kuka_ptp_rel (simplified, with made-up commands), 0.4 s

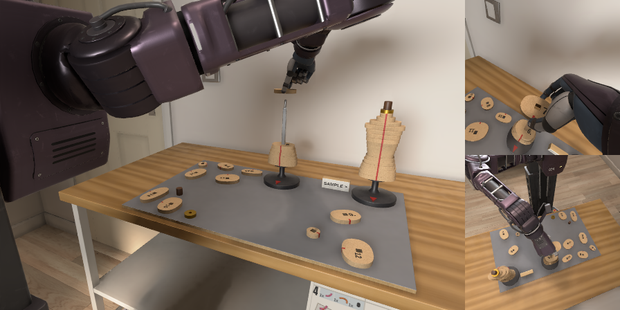R joints 124 55 -123 84 112 -46 29, 589 -246 292, -1 37 -93, 100 1 0, 26, tips 13 12 104, 13 64 105, 5 38 52, -8 35 47, -18 35 43. Torso joints 666. Base. Camera -207 -422 360, 87 37 -31, 39 -92 -1

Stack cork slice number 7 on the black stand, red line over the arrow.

PTP_REL {A1 -1.75, A2 -0.39, A3 1.73, A4 -0.29, A5 -3.21, A6 -0.27, A7 3.92}
GRIP(10.7)
